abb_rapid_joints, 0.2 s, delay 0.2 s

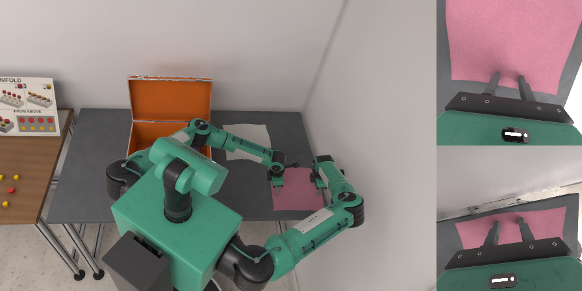R joints 90 26 -123 61 -85 60 -89, 756 -300 15, 11 -15 -98, -82 -58 -1, 41. L joints 77 0 -100 65 80 -64 13, 641 -131 15, 11 -17 -98, -82 -57 1, 42. Torso joints 710. Base. Camera -278 -287 1329, 56 31 -77, 56 -83 8
T_ROB_R: MoveAbsJ [89.6,26.5,-123.2,60.7,-85.0,60.2,-89.2], vmax, fine, tool0;
T_ROB_R: g_MoveTo 41.1;
T_ROB_L: MoveAbsJ [77.2,-0.5,-100.4,64.9,80.0,-64.1,13.2], vmax, fine, tool0;
T_ROB_L: g_MoveTo 42.1;
Set_torso [710.1];
Set_base [0.0,0.0,0.0];

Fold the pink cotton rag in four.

T_ROB_R: MoveAbsJ [89.0,26.0,-123.1,59.6,-84.8,60.1,-89.7], vmax, fine, tool0;
T_ROB_R: g_MoveTo 34.2;
T_ROB_L: MoveAbsJ [76.8,-0.9,-100.6,63.9,80.1,-64.3,12.7], vmax, fine, tool0;
T_ROB_L: g_MoveTo 34.1;
Set_torso [709.2];
Set_base [-0.1,0.0,0.0];
